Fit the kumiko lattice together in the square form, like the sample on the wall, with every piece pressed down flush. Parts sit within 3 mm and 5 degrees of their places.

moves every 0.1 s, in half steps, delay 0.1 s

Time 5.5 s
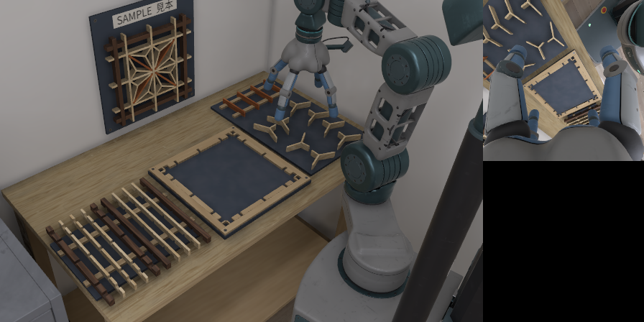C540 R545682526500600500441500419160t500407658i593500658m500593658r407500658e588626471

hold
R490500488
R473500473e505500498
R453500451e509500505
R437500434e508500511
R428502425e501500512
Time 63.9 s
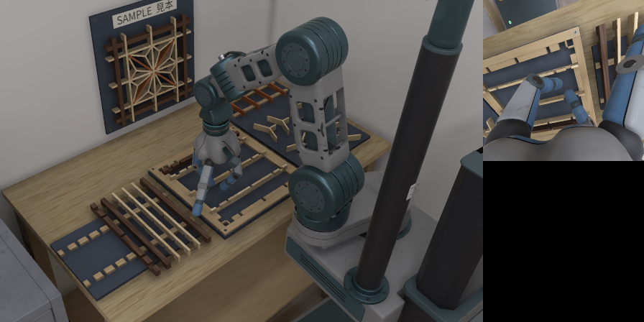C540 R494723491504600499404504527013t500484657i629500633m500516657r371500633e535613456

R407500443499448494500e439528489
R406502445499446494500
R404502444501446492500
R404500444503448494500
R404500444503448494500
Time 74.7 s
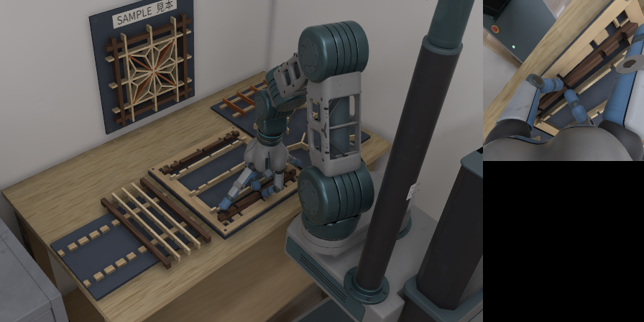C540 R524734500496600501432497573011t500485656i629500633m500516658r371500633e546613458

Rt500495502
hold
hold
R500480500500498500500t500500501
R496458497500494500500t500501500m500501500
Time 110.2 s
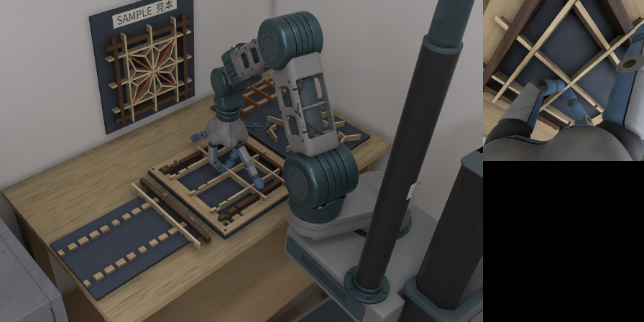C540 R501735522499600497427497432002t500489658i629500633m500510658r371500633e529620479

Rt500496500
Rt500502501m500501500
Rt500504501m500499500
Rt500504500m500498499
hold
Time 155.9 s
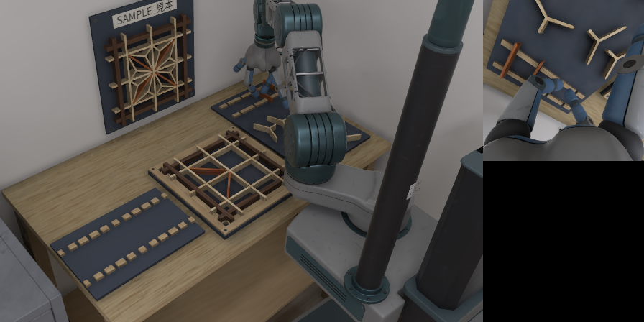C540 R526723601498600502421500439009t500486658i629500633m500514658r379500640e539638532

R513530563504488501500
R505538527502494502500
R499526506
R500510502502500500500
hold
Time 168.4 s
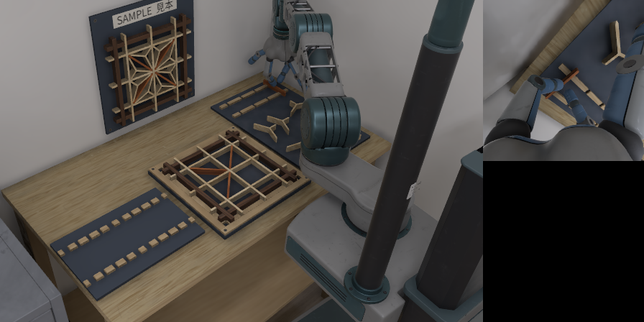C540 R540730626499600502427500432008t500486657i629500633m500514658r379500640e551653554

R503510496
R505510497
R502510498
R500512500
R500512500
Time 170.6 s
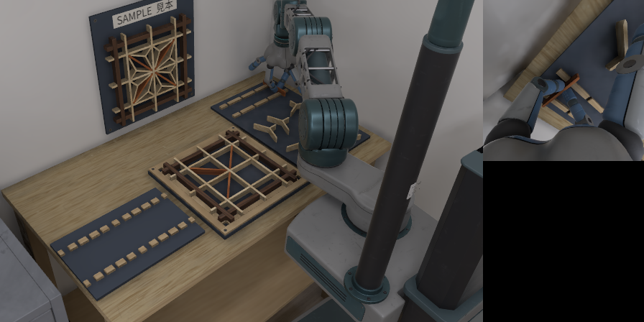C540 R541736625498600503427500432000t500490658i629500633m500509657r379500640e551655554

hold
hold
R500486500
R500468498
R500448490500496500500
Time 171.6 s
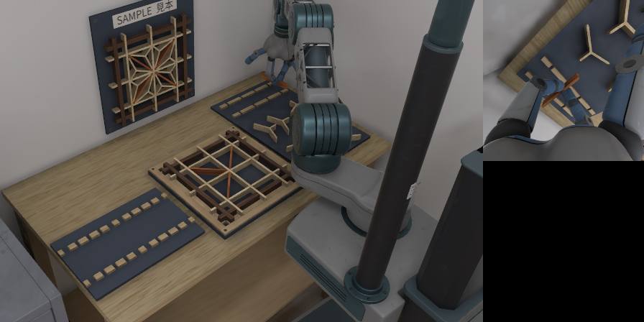C540 R539722611498600503436501423000t500489657i629500633m500508656r379500640e548642542

R481500391496478497500
R481500391496478497500
R481500389498478498500
R481500391499478496500
R481500391497478495500
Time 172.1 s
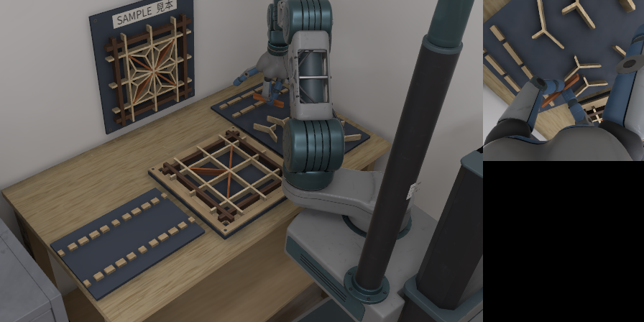C540 R533722582499600502453501412000t500489657i629500633m500508656r379500640e542629518

R481500391496478497500
R483500391498478498500
R481500391498478498500
R481500391496478497500
R480500393496478497500
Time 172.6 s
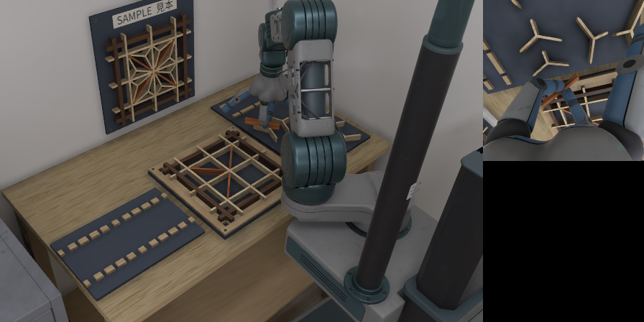C540 R528722553500600501472501404000t500489657i629500633m500508656r379500640e539619495

R480498393498478498500
R480500393498478498500
R482504393499478496500
R485510404499480496500
R487522435498486498500
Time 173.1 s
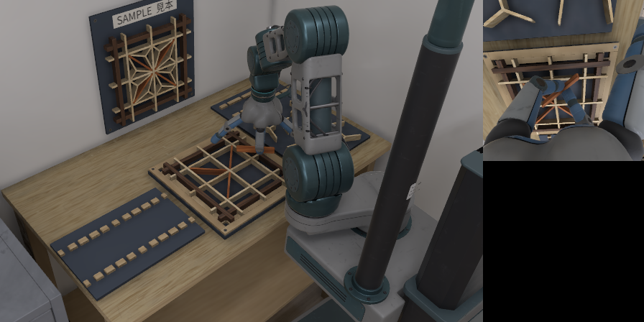C540 R523723525503600501492501400000t500489657i629500633m500508656r379500640e540613473

R494532466
R498524489498498500500
hold
hold
hold
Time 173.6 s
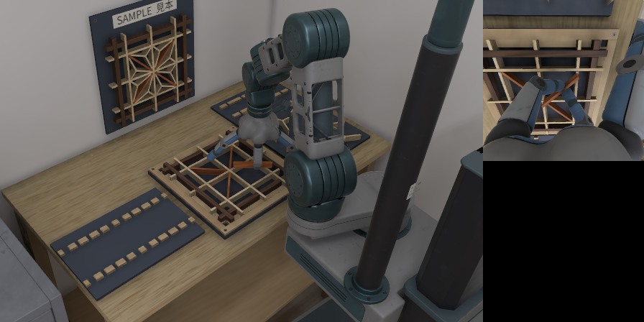C540 R522727518504600500497500400000t500489657i629500633m500508656r379500640e539613469

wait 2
R500502500
R500506500500500498500
R500508500503498496500
R500508500503498496500e495510495
R500508498e498508498
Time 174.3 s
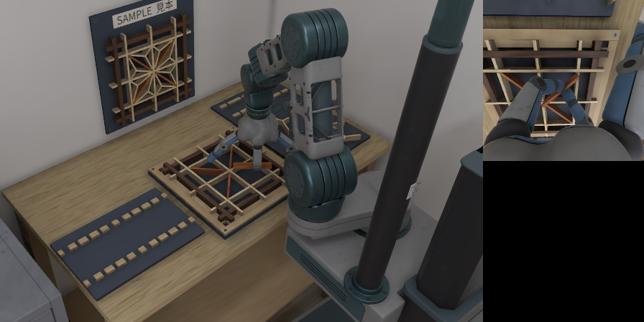C540 R522729518505600501498501400000t500489657i629500633m500508656r379500640e539614470

R498510498500500498500
R496510501
R494508501
R496506499
R498508500
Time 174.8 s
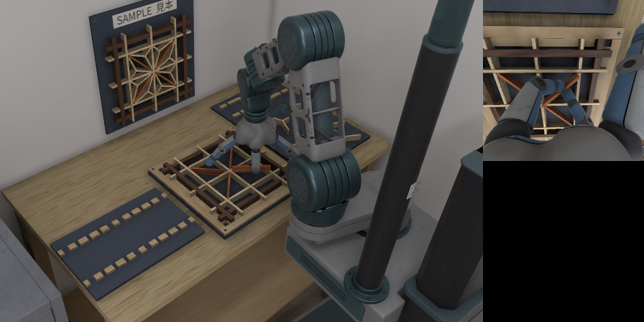C540 R521731518506600501498501400000t500489657i629500633m500508656r379500640e537615470

R500508500500500502500
R502510500499500504500
R502510500499500506500
R502512500499500506500
R502512500499500506500
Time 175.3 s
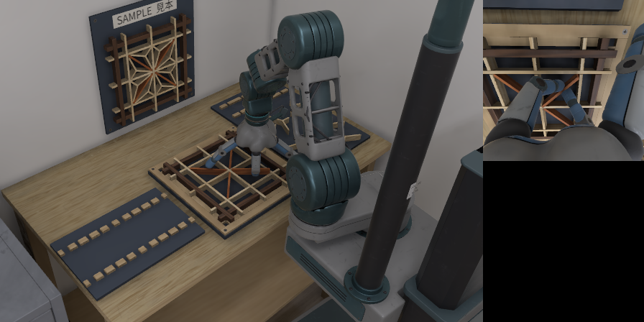C540 R521733518503600501498501400000t500489657i629500633m500508656r379500640e538616472

R502510500499502506500
R502508500499502506500
hold
hold
hold
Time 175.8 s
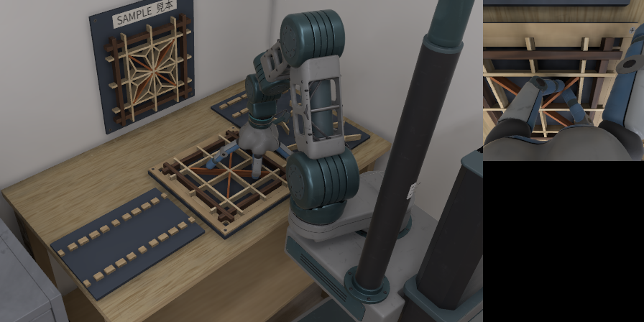C540 R521736518499600500497500400000t500489657i629500633m500508656r379500640e538616474

Rt500496500m500506500r495500495
Rt500494500
Rt500493500m500506500
Rt500497500m500505501r496500497
Rt500501500m500501501r496500497
Rt500503501r496500497
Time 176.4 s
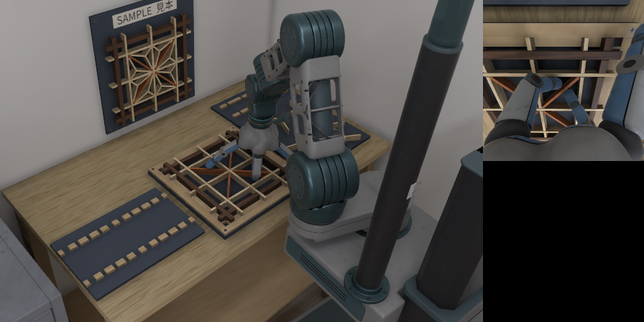C540 R521736518499600500497500400013t500483657i629500633m500515656r377500638e538616474

hold
Rt500502500r499500499
hold
hold
R500476500
R506452503500504500500
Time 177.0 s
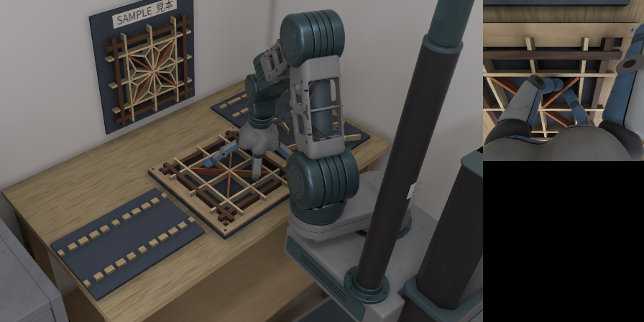C540 R521735518499600500497500400009t500486657i629500633m500514657r374500636e538616474

R527442519500514500500
R552446538498526500500
R573466556498532500500
R584486564500534500500
R590498567500534500500
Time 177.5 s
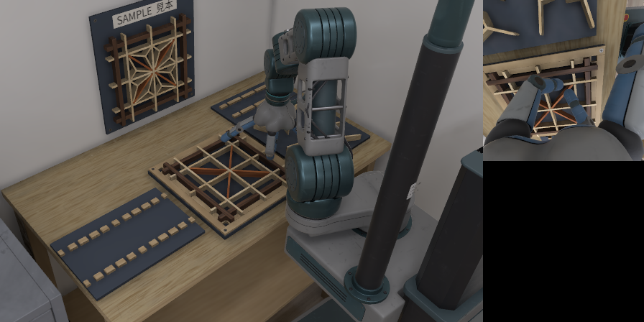C540 R533723527499600500478500403009t500486657i629500633m500514657r374500636e543612470

R590500567500534500500
R590500567500536498500
R588500564500536498500
R588500564500534498500
R590500565500534500500e532520559
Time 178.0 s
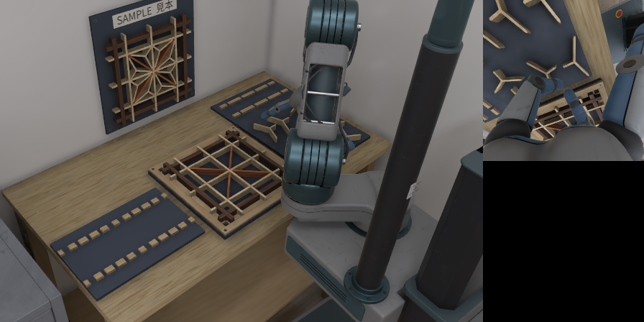C540 R557723544499600500448500415009t500486657i629500633m500514657r374500636e548614485

R590500565500534500500
R588502564502536498500
R586506566502534498500
R579514559500530498500
R552526538500520500500
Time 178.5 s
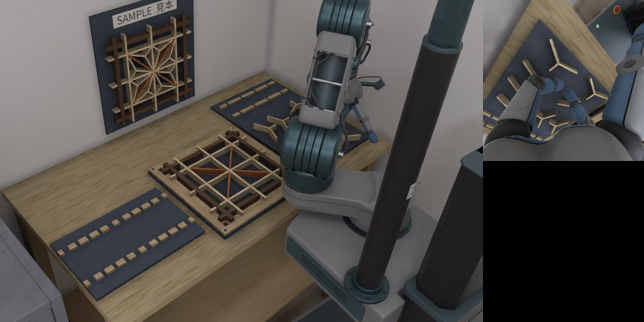C540 R580724561500600500424500435009t500486657i629500633m500514657r374500636e558619502

R524536516502510500500
R506526503502504498500
hold
R498500500
hold
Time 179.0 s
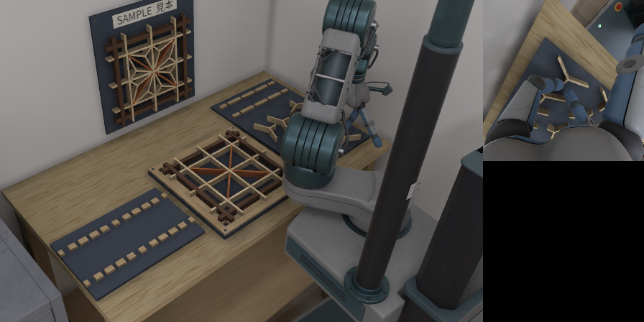C540 R586729565500600500419500441009t500486657i629500633m500514657r374500636e563623510

hold
R500502500
R500506498
R500510498
R501512496
R500512498
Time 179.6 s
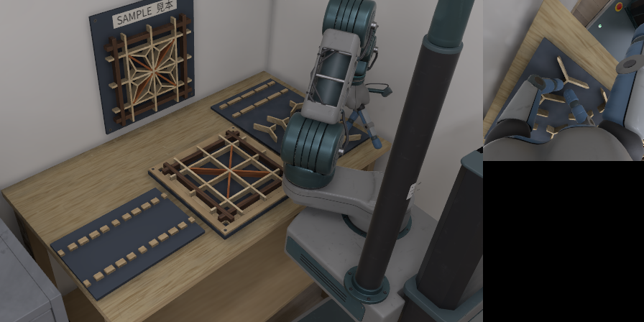C540 R586731564500600500419500441009t500486657i629500633m500514657r374500636e563623510

R500512498
R500512500
R502510500
R500510500
R500510500
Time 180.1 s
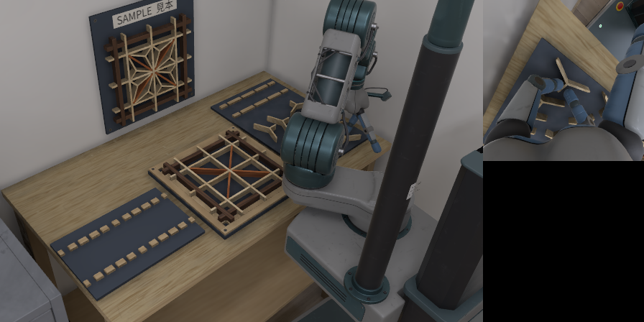C540 R586734564500600500419500441009t500486657i629500633m500514657r374500636e563624511

R500510500
hold
hold
hold
Rt500504500m500493499
hold
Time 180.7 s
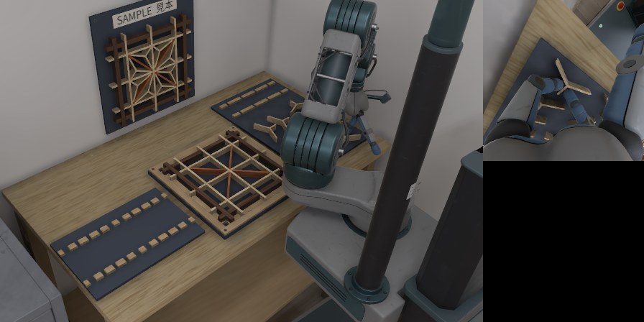C540 R586735564500600500419500441008t500486657i629500633m500514657r374500636e564625512

hold
Rt500502500m500496499
Rt500504500m500494498
Rt500505499m500492497
Rt500506498m500491496
Rt500506497m500489495
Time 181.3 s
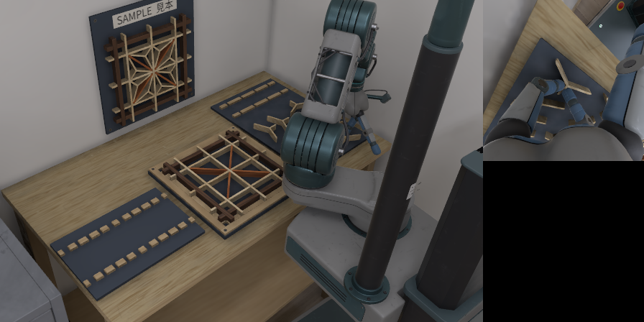C540 R586735564500600500419500441000t500490659i629500633m500509658r374500636e564625512

Rt500507496m500489494
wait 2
R500488500
R498472500
R492452497500504500500
R481442493502508500500
R453450481502512502500
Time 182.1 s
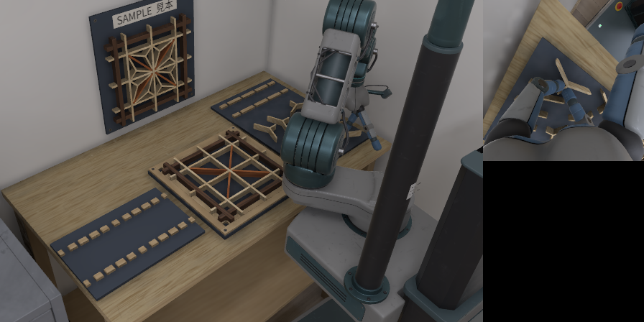C540 R585730564500600501419501442000t500490658i629500633m500509657r374500636e562622509

R424468468502516502500
R407484463504518501500
R403494463504518501500
R403500461502518500500
R403500462502518500500
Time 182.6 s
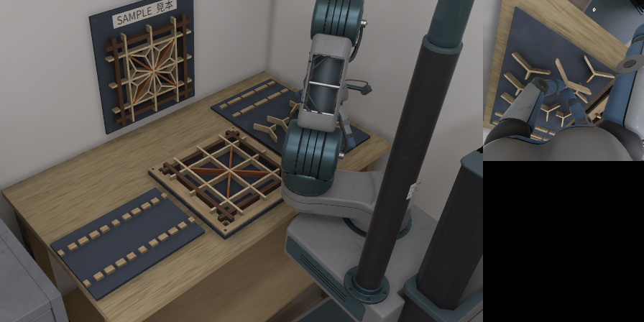C540 R566722556500600504411502454000t500490658i629500633m500509657r374500636e552616496

R403500462504520501500
R403500461504520503500
R405500461504518503500
R405500461502518500500
R403500463502518500500
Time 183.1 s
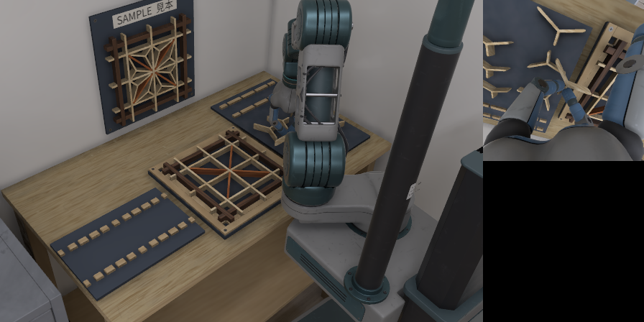C540 R540722546500600507404502471000t500490658i629500633m500509657r374500636e544614484

R403500463504518501500e471508466
R405500463504518501500
R403500461504518501500
R403500463504518501500
R403502462504518499500
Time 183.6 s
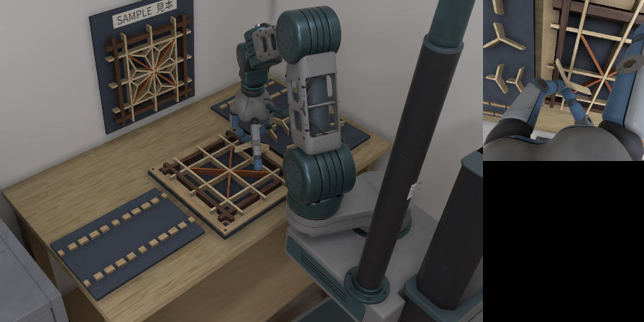C540 R514722536502599510401503488000t500490658i629500633m500509657r374500636e536615476

R407502463504518499500
R415510467502514500500
R443520478502510502500
R472526487
R491518496500502500500
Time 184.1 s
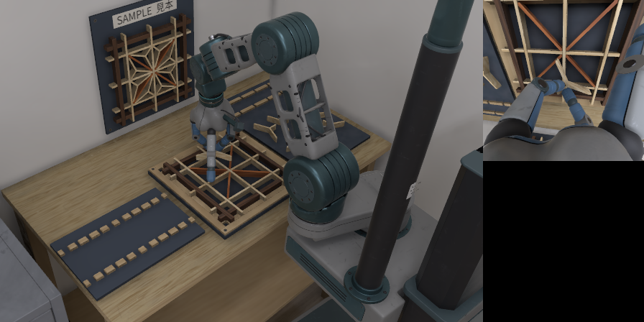C540 R492724528505599513400504502000t500490658i629500633m500509657r374500636e526619473

R498508500
hold
hold
hold
hold
R500502500
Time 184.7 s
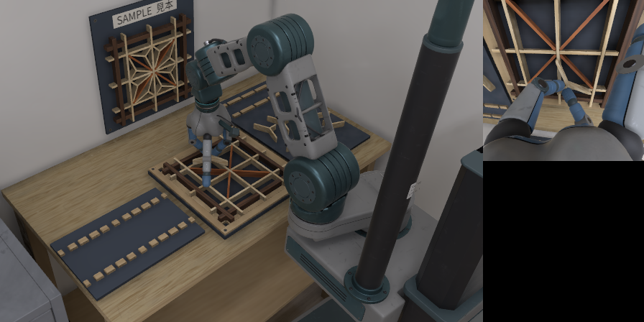C540 R491727527505599513400504503000t500490658i629500633m500509657r374500636e524620474

R500506502
R500510502
R500512502
R498510500
R494506499500498500500
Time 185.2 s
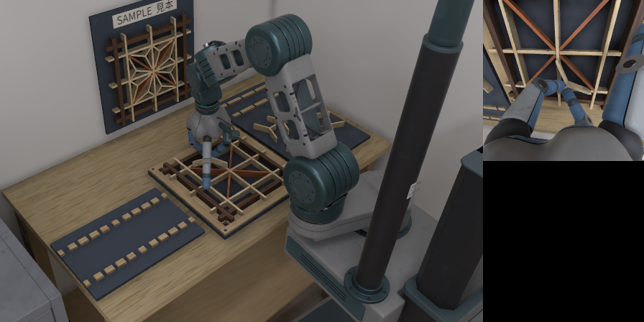C540 R491729528505599513400504503000t500490658i629500633m500509657r374500636e524620475

R490502498500496498500
R491500496500494498500
R492502497500496500500
R498504500
R502506500500502502500
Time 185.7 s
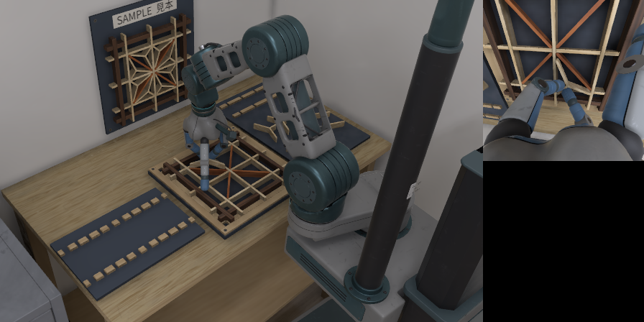C540 R489730527505599513400505500000t500490658i629500633m500509657r374500636e522621475

R506504499498506502500
R506504499495506503500
R504504503489502504500
R503506505487500506500
R503504507487500506500
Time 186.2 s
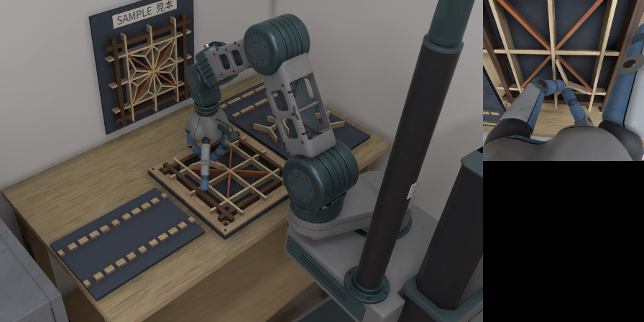C540 R490731527503600507400503503000t500490658i629500633m500509657r374500636e523621477

R501502504491500505500
R501502504496500501500
hold
R500500500
hold
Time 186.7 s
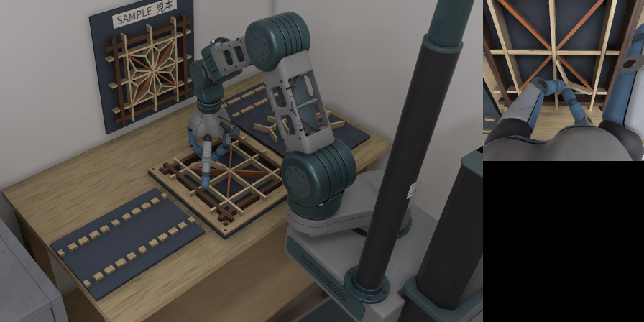C540 R490732528501600502400501503000t500490658i629500633m500509657r374500636e524622481

Rt500494500m500506500
Rt500491500
Rt500492499m500506500
Rt500491500m500506501
Rt500493501m500505501
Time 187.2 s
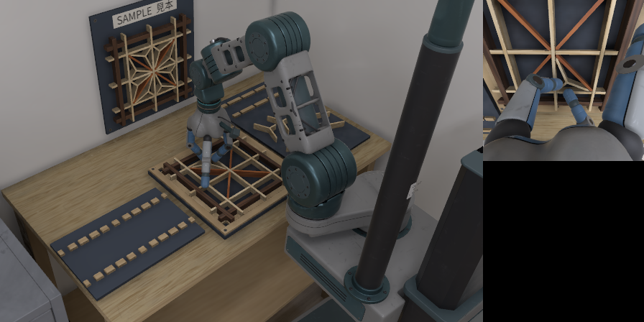C540 R490732528501600502400501503011t500483657i629500633m500513657r374500636e524622481

R500500500t500499503m500504502
Rt500508502m500501502
Rm500497501
Rt500509501
Rt500509499m500497499
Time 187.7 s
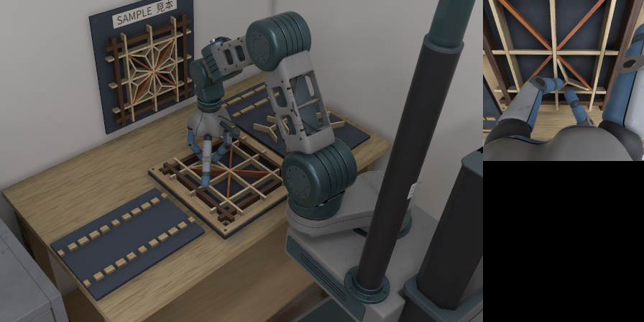C540 R490731528501600502400501503010t500487659i629500633m500515659r374500636e524622481

Rt500506498
Rt500500497
Rt500495499
Rt500493501m500501500
Rt500495501m500502500
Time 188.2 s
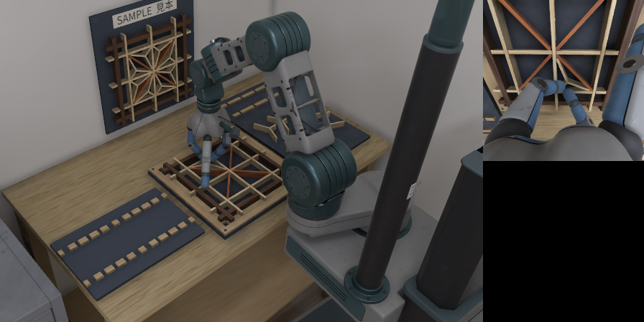C540 R490731528501600502400501503004t500490657i629500633m500512657r374500636e524622481

R501500496
R500496488498500500500t500498500m500502500
R499496482
R500498480498500502500e504502487
R500504486498500502500t500501500m500499500
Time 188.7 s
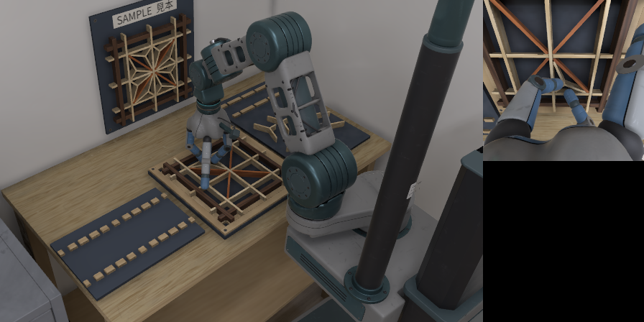C540 R490731525501600501400501503010t500486658i629500633m500514657r374500636e524621480

R501506494
R500506500
hold
R498500500t500498500
R500494500t500497500
R500492500t500497500
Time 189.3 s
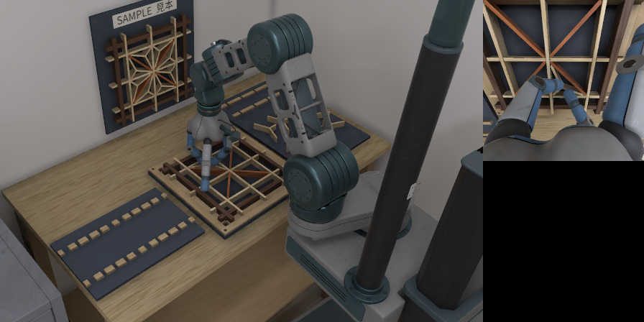C540 R490731524500600501400500503008t500487658i629500633m500513657r374500636e525622479

Rt500499500
Rt500501500
Rt500502500
hold
R502494502
R505474505
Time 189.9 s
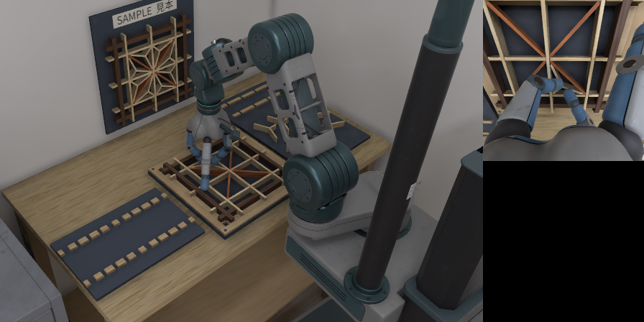C540 R490730524500600501400500503008t500486658i629500633m500513657r374500636e525621478

R516460515500496500500
R540466538500490500500
R564480560500484500500
R577492571498480500500
R579498571498480500500
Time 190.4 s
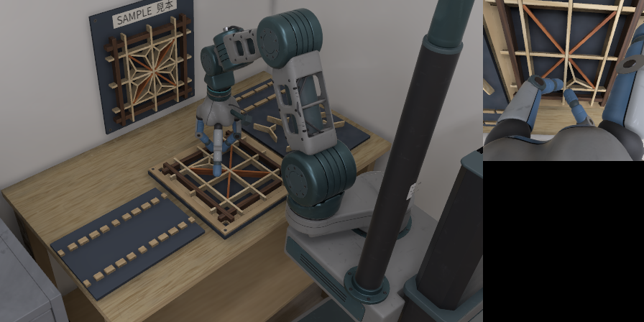C540 R498723531500600501400500496008t500486658i629500633m500513657r374500636e530618479

R579500571500480498500
R581500571502480498500
R580500573500480500500e525510545
R578500573500478500500
R579500571500478500500
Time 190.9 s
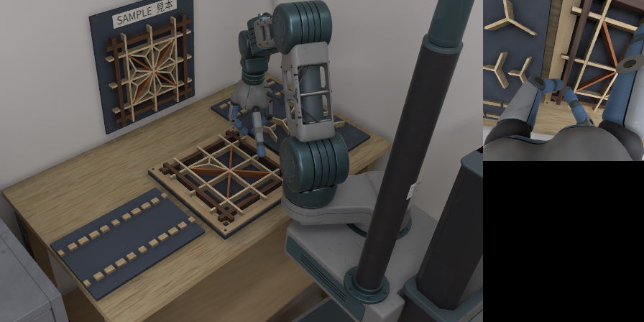C540 R519723550500600500403500477008t500486658i629500633m500513657r374500636e536619492

R579500571502480500500
R578500573502480498500
R579500571500480498500
R579500571500480500500
R578500573500478500500
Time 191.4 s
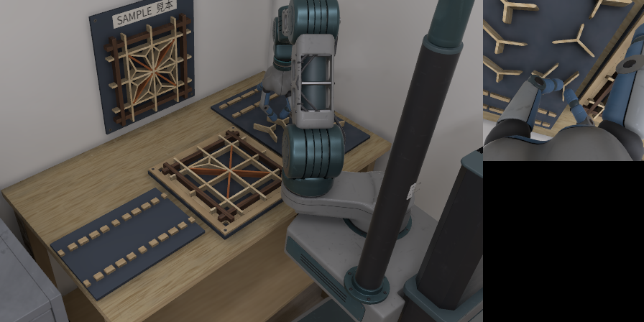C540 R540723569500600500409500458008t500486658i629500633m500513657r374500636e544622506

R578500573502478500500e535524557
R577502570502480500500
R576508566502482500500
R566518561500484500500
R540530538500490500500
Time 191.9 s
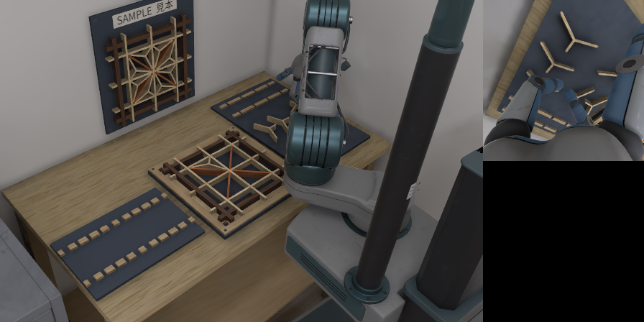C540 R561724587500600500419500441008t500486658i629500633m500513657r374500636e554628522

R516532515502494498500
R502520502
hold
hold
hold
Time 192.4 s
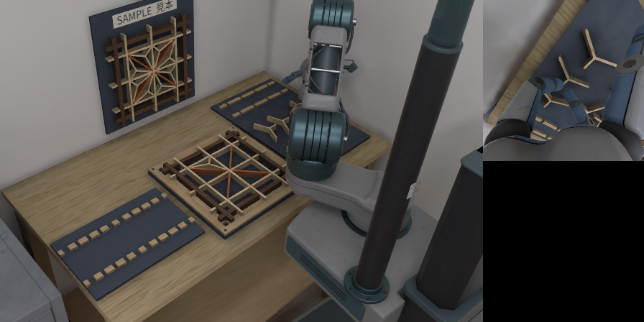C540 R566729592500600500422500437008t500486658i629500633m500513657r374500636e557631529

hold
R500504498
R501508496
R501510496
R501510496
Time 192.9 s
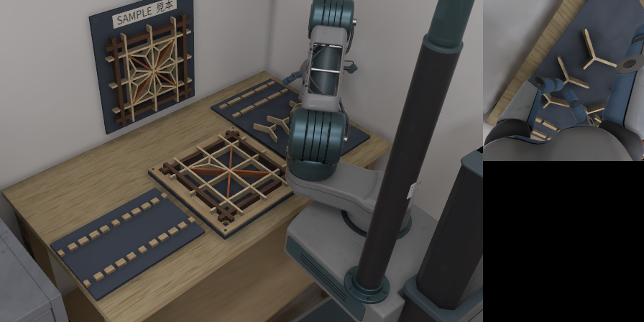C540 R566730592500600500422500437008t500486658i629500633m500513657r374500636e557632528

R501512496
R500512498
R500512500
R500512500
R500512500
